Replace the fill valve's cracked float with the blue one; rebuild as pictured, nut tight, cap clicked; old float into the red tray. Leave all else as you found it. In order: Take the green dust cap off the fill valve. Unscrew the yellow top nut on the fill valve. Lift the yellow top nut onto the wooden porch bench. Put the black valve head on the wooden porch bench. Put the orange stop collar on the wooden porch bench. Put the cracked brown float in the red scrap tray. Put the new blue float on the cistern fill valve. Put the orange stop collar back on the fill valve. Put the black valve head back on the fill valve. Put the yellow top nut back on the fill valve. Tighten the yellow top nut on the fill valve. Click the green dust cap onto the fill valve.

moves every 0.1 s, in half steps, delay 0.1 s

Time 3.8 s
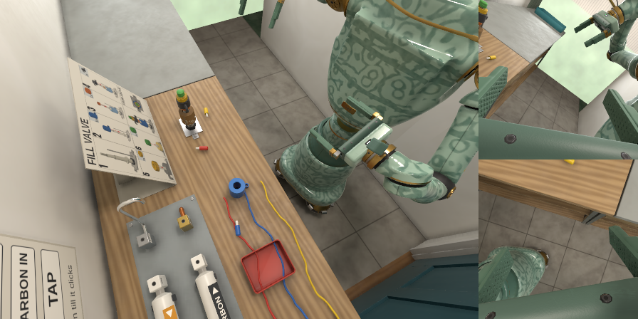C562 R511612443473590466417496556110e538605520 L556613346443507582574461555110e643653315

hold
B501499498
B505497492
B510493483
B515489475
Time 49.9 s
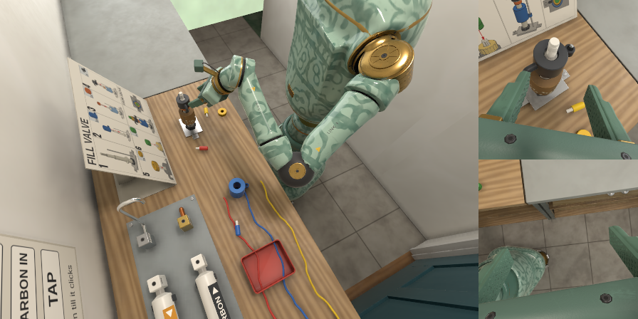C562 R487612498462590481449497586110e544605556 L461641385430567526533498594063e537629314

L484484489
L493494497502502506500
L500498500501500502500
hold
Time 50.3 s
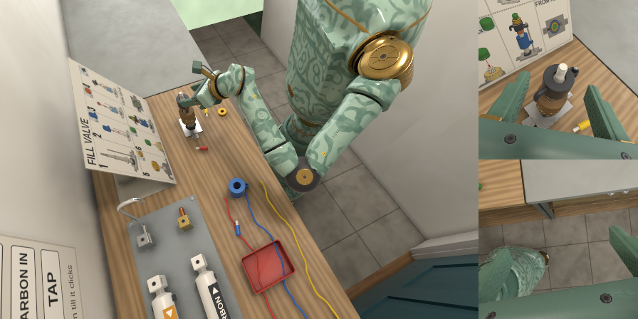C562 R487612498462590481449497586110e544605556 L457637382424557530537501593063e540630311

hold
L483520511
L467538519502500499500
L462540519
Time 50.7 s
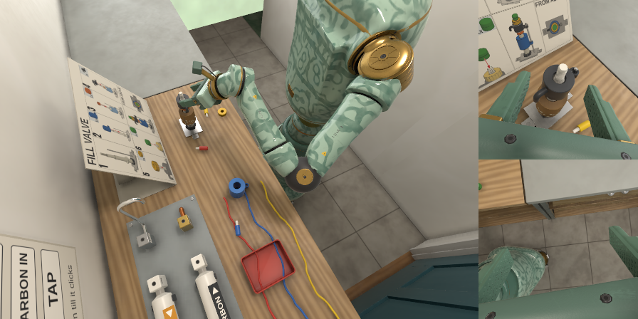C562 R488612498462590481449496586110e544605556 L456638383424557530537500593063e540631312

L466530514
L481516507
hold
hold
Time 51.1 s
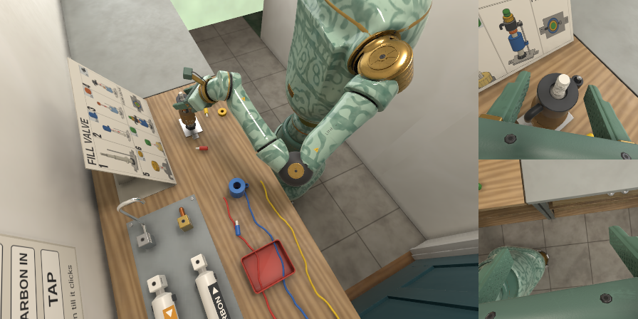C562 R487612498462590481449497586110e544605556 L449645386424557531537500593063e537633317

L502500499500500500460
L500500500500500500460
L500500500500500500460
L500500500500500500490
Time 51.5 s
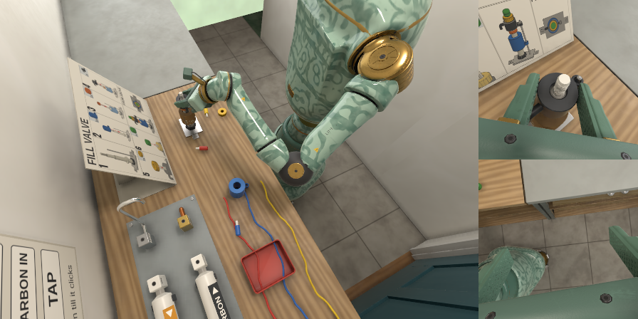C562 R487612498462590481449497586110e544605556 L449645386424557531537500593043e537633317

L500500500500500500490
L500500500500500500490
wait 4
L500476500
L501452502
L503432501
L506422501e477468498
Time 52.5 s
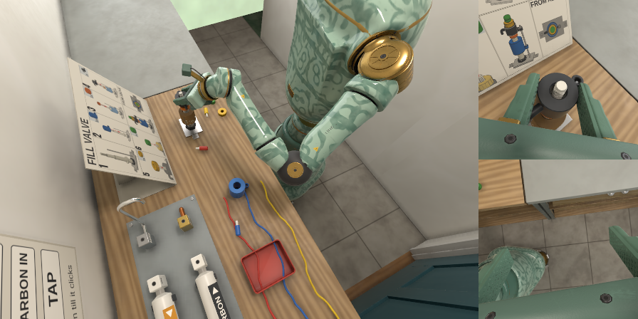C562 R487612498462590481449497586110e544605556 L449640386424557531537500593043e535631316

L525424498500498500500
L548442498
L563494495500496500500
L568548495500494500500
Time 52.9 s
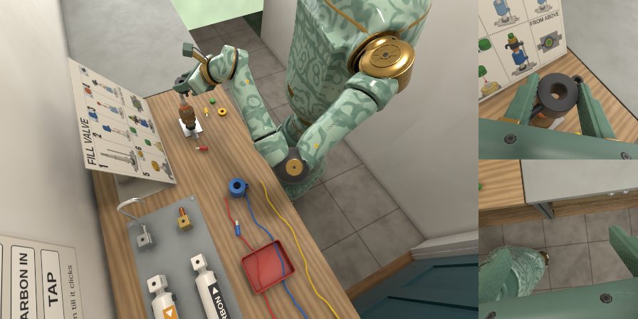C562 R487612498462590481449497586110e544605556 L454626386424557530536500593043e533624314

L562582497500494500500
L554592496500494500500
L550594497
L550594497500496500500
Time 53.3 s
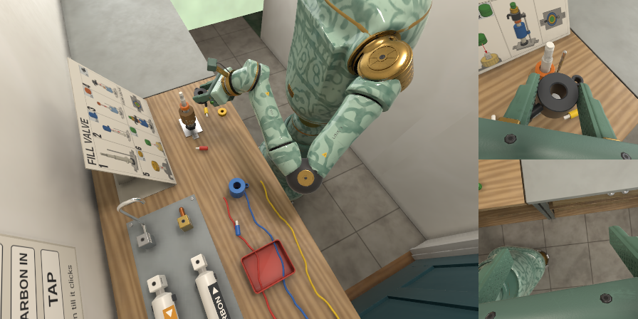C562 R487612498462590481449497586110e544605556 L467640385422557527532500595043e543633311

L549594495500496500500
L547594496500494500500e568544502
L546592497500494500500e565540506
L541588498e560532505
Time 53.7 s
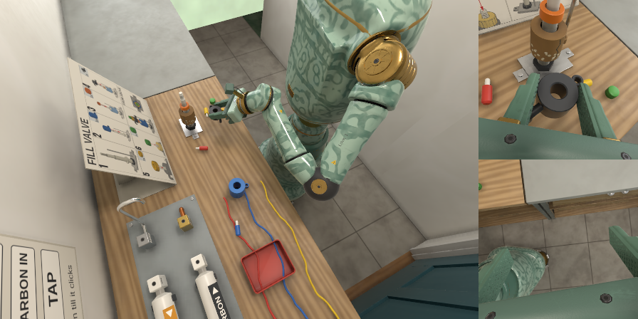C562 R487612498462590481449497586110e544605556 L477660384421557524529500596043e557642310

L527572497500498500500
L513554499
L503534498
L502522499
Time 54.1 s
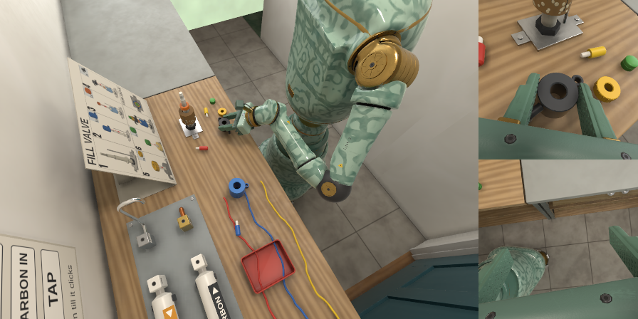C562 R487612498462590481449497586110e544605556 L483675383421557523527500596043e567648311

L500512500
hold
hold
hold
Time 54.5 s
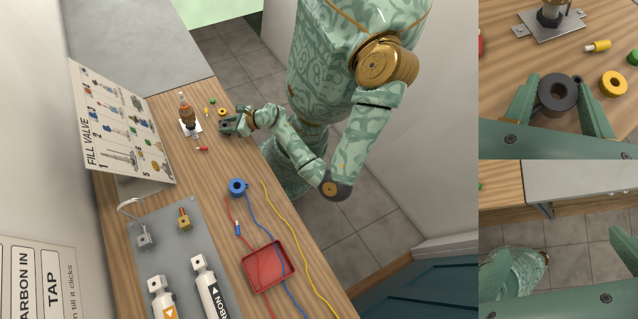C562 R487612498462590481449496586110e544605556 L483678383421557523527500596043e568648311

L500502500
L500502500502500499519
hold
L500500500500500500500
hold
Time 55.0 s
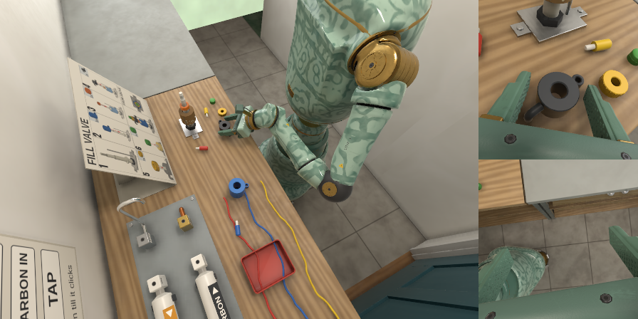C562 R487612498462590481449497586110e544605556 L483678383421557523527499596062e568648311

L503494501
L512480497
L519462493500500500482
L500442493500502500500
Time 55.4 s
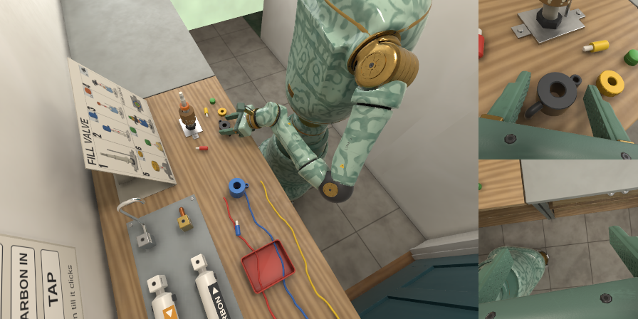C562 R487612498462590481449497586110e544605556 L485676383421557523527500596062e568648310

L472428497500504500500
L445426499500506500500
L432430501500508500500
L426432499500508500500
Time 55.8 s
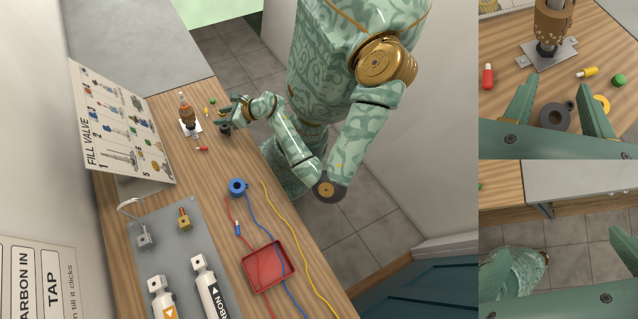C562 R487612498462590481449496586110e544605556 L477661382422557525531499595044e561643308

L426432499500508500500
L432436501500506500500
L440444502500506500500
L459460502
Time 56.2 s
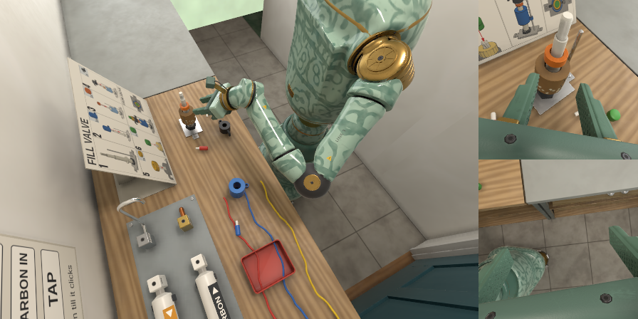C562 R487612498462590481449496586110e544605556 L462648382423557529535500594044e547634309

L477476501500502500500
L492490498
hold
hold
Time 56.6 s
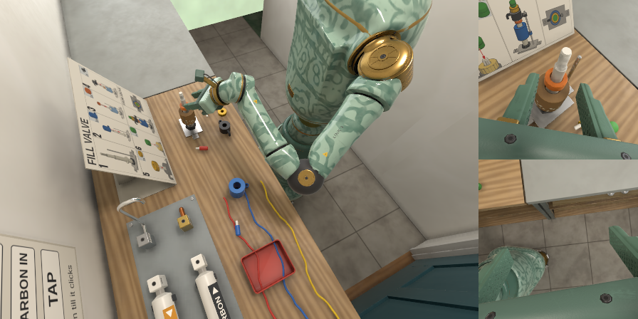C562 R487612498462590481449496586110e544605556 L457644382424557530537500593044e542630310

hold
L484518508e495516515
L466536514498502501500
L460538516
L467528511
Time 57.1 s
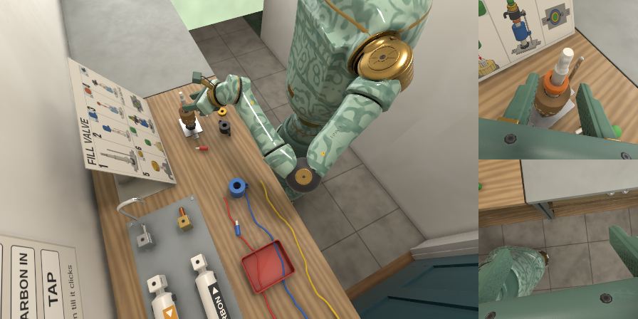C562 R488612498462590481449496586110e544605556 L454647384424557531537500593044e540632312

L481516507501500502500
hold
hold
hold
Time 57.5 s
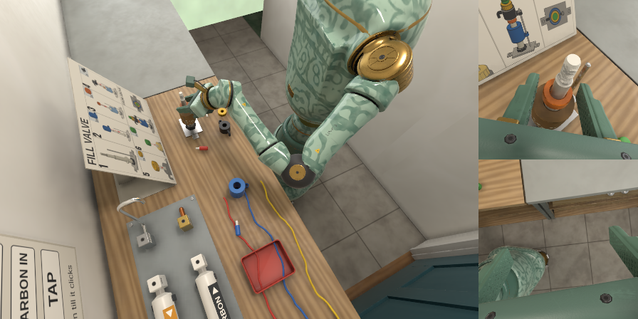C562 R487612498462590481449496586110e544605556 L449652386424557531538500593044e539634315

L502498499500500500460
L502498499500500500460
L500498500500500500469
hold
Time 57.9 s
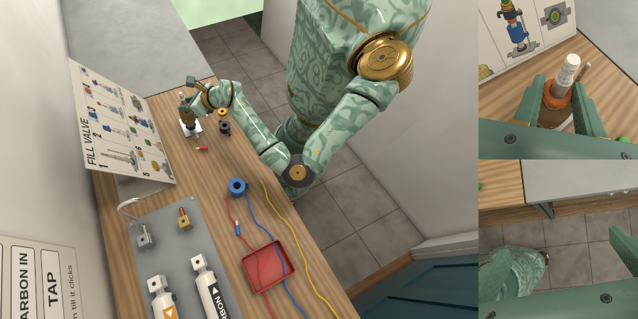C562 R487612498462590481449497586110e544605556 L449652386424557531538500593031e539634315

hold
hold
L503476501
L503452501
L500432500
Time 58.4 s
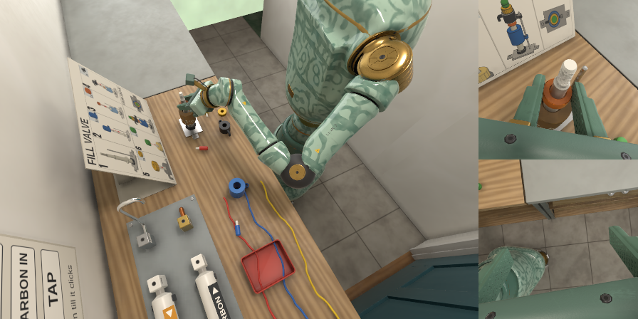C562 R487612498462590481449497586110e544605556 L449648386424557531538500593031e538633315

L502424499
L515428490500498500500
L529446479500496500500
L553484457499492498500e537498465
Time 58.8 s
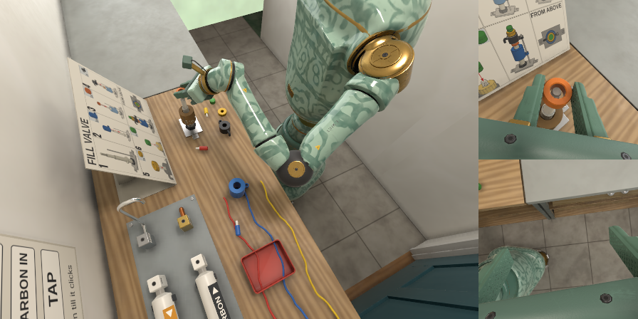C562 R487612498462590481449497586110e544605556 L450634385423556531537500593031e534626313

L575520443500490500500
L569558445500488500500
L556580453500488500500
L545590460499488498500
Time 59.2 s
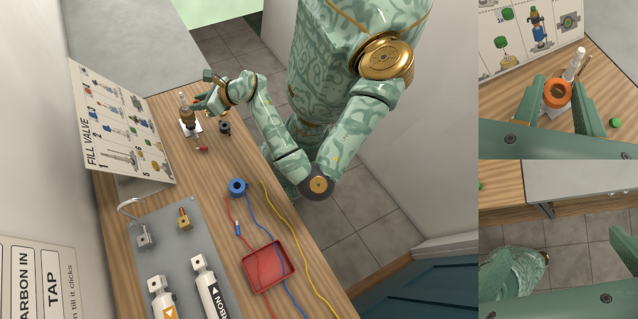C562 R488612498462590481449497586110e544605556 L464640374421557524530500595031e546628305

L545592462500488500500
L541594464500486500500
L538596467500488500500
L536596468500488500500
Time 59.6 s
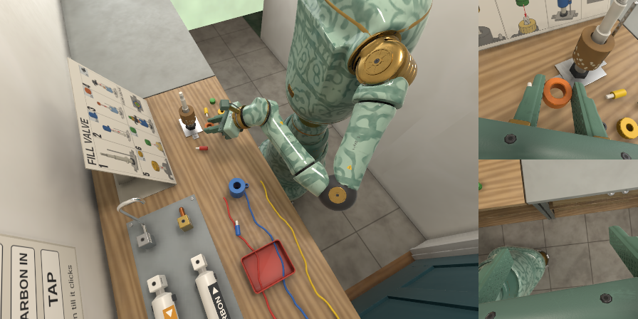C562 R488612498462590481449497586110e544605556 L473660366420557517521500598031e562634301

L533590470500490500500
L522572479500492500500
L511556491
L503538498
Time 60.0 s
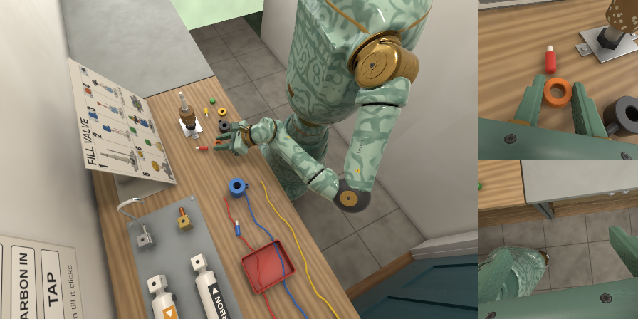C562 R488612498462590481449497586110e544605556 L479677361419557512515500599031e573639301

L502524499
hold
hold
L500502500
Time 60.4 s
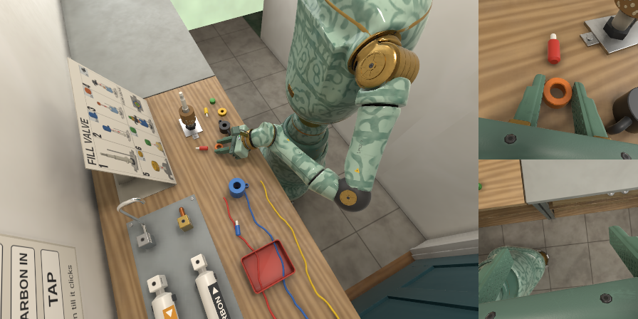C562 R487612498462590481449497586110e544605556 L479681361418557512515500599031e574641302

hold
hold
hold
L500500500500500500513
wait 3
L503494501
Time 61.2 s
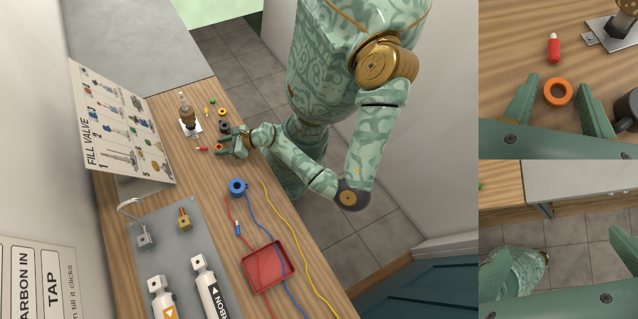C562 R487612498462590481449497586110e544605556 L479681361418557512515500599044e574641302

L513482499
L519466500500500500528
L506450513500506500500
L483440530499512498500
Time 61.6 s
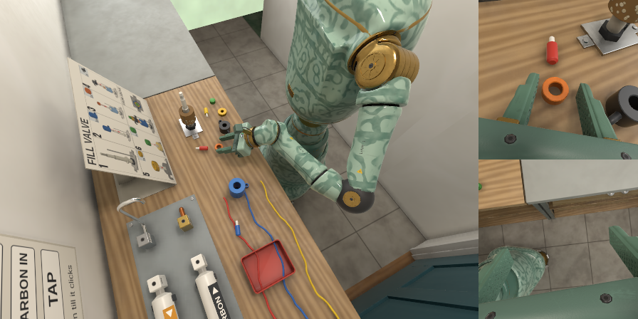C562 R487612498462590481449496586110e544605556 L481676361419557512515500599044e575639301

L460440544499514498500
L443446552500516500500
L438448556500518500500
L439450553500518500500
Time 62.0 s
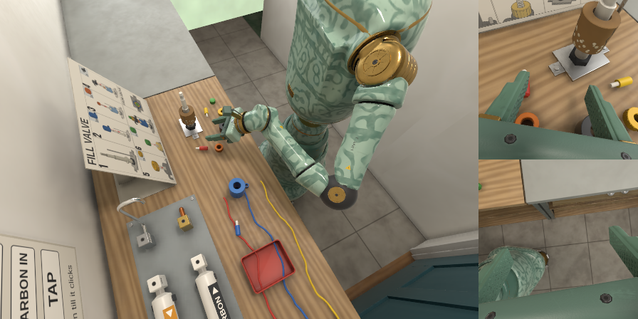C562 R487612498462590481449496586110e544605556 L472664370421557521526500597072e564637302

L444452550500516500500e433490528
L452458544500514500500
L467470530501510502500
L482484516
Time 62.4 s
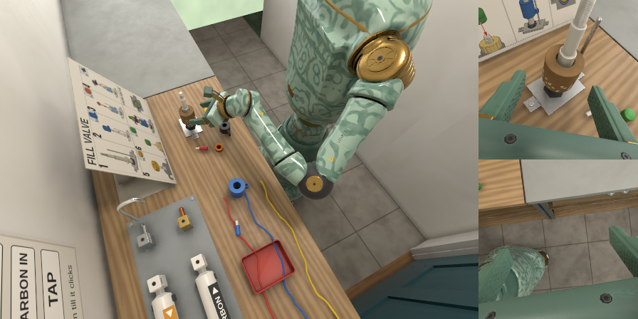C562 R487612498462590481449496586110e544605556 L461655381423557529536500593072e549635308

L493492507502502499500
hold
hold
hold
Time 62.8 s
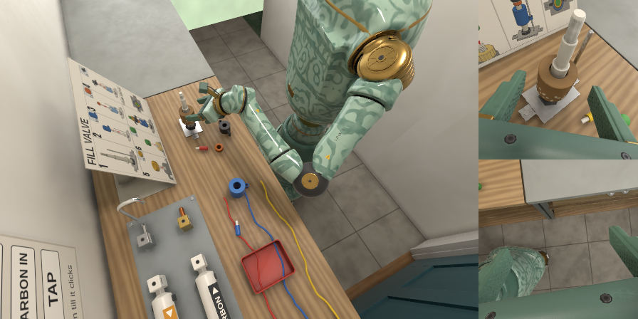C562 R487612498462590481449497586110e544605556 L459654382424557531538500593072e546634309

L487512506
L471524511
L462530515
L462528515499498503500
